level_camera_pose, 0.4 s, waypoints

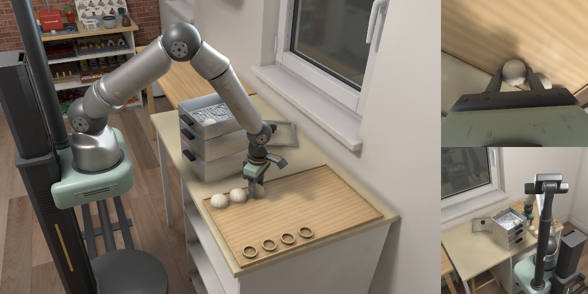R 113 812 971, 0 100 0, -51 0 -86, 51. Base. Camera 837, 0 55 84, 100 1 0
R528703493500600500449500414051 B500500500

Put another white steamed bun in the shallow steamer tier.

R529696493500600500449500414048
